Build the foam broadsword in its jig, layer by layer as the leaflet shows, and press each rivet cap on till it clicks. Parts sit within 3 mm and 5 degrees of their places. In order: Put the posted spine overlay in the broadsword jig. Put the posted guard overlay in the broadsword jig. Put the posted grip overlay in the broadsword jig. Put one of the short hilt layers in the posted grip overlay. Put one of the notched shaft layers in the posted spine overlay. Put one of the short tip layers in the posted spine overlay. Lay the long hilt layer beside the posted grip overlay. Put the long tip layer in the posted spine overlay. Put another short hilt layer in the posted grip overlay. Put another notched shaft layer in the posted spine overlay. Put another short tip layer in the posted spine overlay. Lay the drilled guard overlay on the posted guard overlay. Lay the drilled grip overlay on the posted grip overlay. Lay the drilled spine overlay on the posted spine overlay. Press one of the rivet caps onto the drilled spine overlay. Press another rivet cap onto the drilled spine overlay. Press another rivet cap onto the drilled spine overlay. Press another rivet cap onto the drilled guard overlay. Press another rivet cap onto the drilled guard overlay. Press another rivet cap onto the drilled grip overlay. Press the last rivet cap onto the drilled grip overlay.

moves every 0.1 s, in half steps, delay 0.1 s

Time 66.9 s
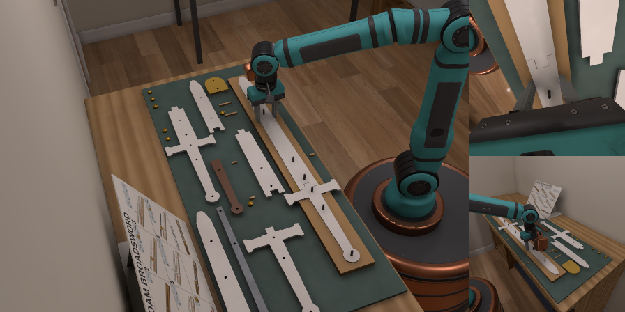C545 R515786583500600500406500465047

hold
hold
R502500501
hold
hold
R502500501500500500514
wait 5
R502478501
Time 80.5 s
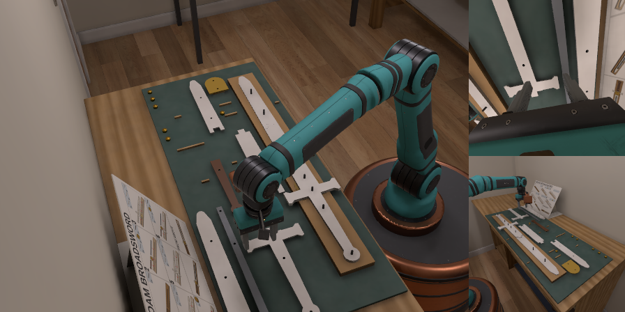C545 R507772448500600500406500465062

R413508417499502502500
R420516424
R443524446
R467528467
R486524487
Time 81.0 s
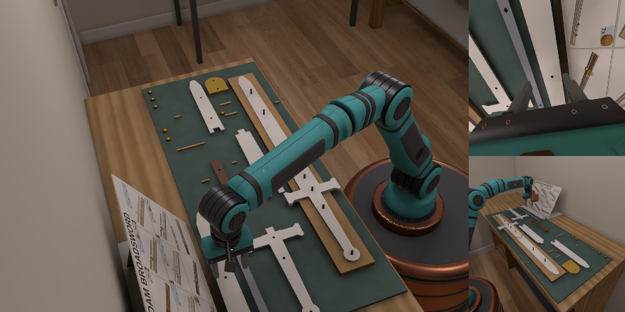C545 R488776429500600501406500466062

R497516497
R500508500
R501502503
hold
hold
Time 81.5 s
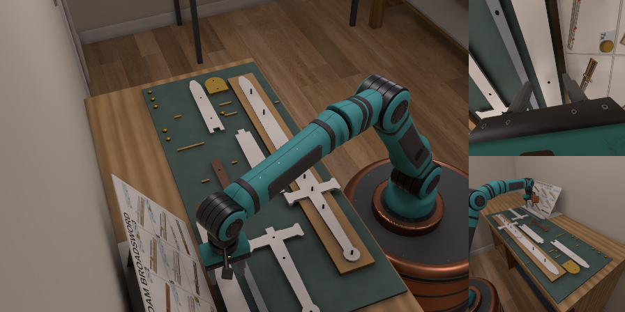C545 R486780428500600500406500466062

hold
R502514501
R502532501
R502540501
R501536503
R501524503
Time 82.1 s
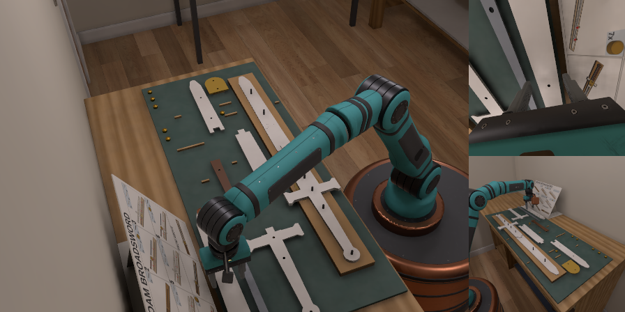C545 R486783428500600500406500466062

R501514503
R501506503
hold
hold
hold
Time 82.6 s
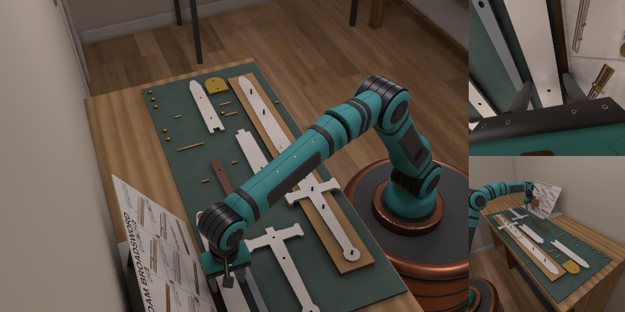C545 R486788428500600500406500466062

R504496502500500500477
hold
hold
R501498503
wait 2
R501478503
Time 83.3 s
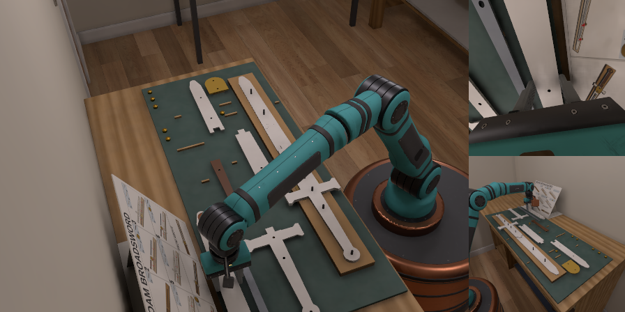C545 R486788428500600500406500466047

R501458503500498500500
R503428512
R507412527500500500500
R513420563
R520442597
